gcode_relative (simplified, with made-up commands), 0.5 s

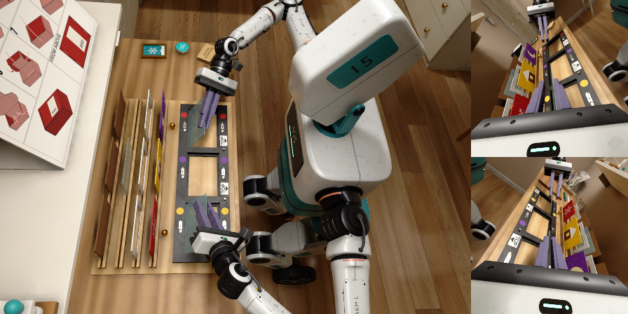R 389 -126 98, 26 85 -46, 86 1 50, 8. L 387 146 99, 27 -85 -46, -86 -1 -50, 23. Base. Camera 400 493 1018, -10 -48 -87, -99 3 10

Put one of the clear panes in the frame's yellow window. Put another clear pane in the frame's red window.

T1 G91 G1 X-9.6 Y0.0 Z-10.5 A0.0 B0.4 C0.0 S25.8
T2 G91 G1 X-9.1 Y-0.4 Z-10.6 A0.0 B0.4 C0.0 S25.8
